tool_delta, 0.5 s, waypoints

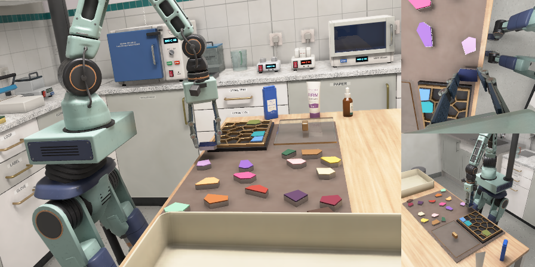R -26 371 1236, 1 100 0, -99 1 -11, 52. Base. Camera 447, -3 27 96, 99 12 0

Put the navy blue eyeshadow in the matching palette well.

R470433486500500418497
